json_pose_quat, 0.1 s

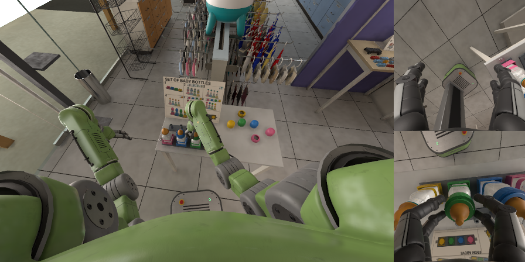R 481 -30 130, 0 0 -100, 30 96 0, 54, tips 18 -35 146, 18 35 147, -18 36 146, -18 -36 147. L 410 396 216, 0 0 -100, 67 -75 0, 126, tips 18 74 147, 18 -74 147, -18 -74 147, -18 74 147. Base. Camera 99 -4 849, 50 -4 -87, -8 -100 0
{"right": {"position": [0.481, -0.030, 0.130], "rotation": [0.000, -0.150, -0.989, 0.001], "gripper": 0.054, "thumb": [0.018, -0.035, 0.146], "index": [0.018, 0.035, 0.147], "middle": [-0.018, 0.036, 0.146], "ring": [-0.018, -0.036, 0.147]}, "left": {"position": [0.410, 0.396, 0.216], "rotation": [0.000, 0.934, 0.356, 0.002], "gripper": 0.126, "thumb": [0.018, 0.074, 0.147], "index": [0.018, -0.074, 0.147], "middle": [-0.018, -0.074, 0.147], "ring": [-0.018, 0.074, 0.147]}, "base": [0.000, 0.000, 0.000]}

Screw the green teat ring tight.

{"right": {"rotation": [0.001, 0.090, -0.996, 0.001], "gripper": 0.055, "middle": [-0.018, 0.036, 0.147], "ring": [-0.018, -0.035, 0.146]}, "left": {"rotation": [-0.001, 0.934, 0.356, 0.002]}}
